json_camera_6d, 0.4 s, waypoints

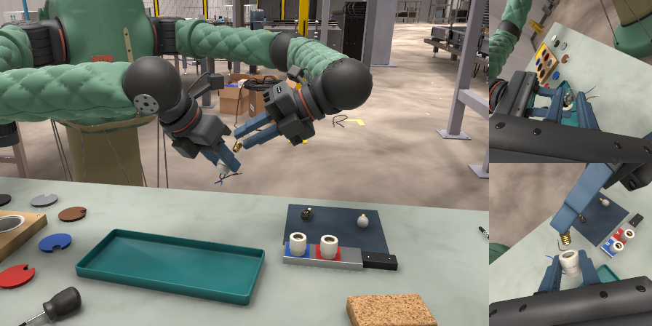R -34 0 743, 51 57 64, 71 14 -69, 29. L 1 -49 759, -84 42 34, 54 59 60, 21. Camera 1292, -1 -93 -38
{"right": {"position": [-0.034, 0.000, 0.743], "rotation": [0.480, -0.810, 0.336, 0.714, 0.138, -0.686], "gripper": 0.029}, "left": {"position": [0.001, -0.049, 0.759], "rotation": [-0.048, -0.689, 0.723, 0.539, 0.591, 0.600], "gripper": 0.021}}

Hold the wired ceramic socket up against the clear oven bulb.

{"right": {"position": [-0.033, 0.000, 0.743], "rotation": [0.479, -0.810, 0.339, 0.715, 0.136, -0.686], "gripper": 0.000}, "left": {"position": [-0.002, -0.048, 0.759], "rotation": [-0.064, -0.683, 0.728, 0.538, 0.591, 0.601], "gripper": 0.011}}
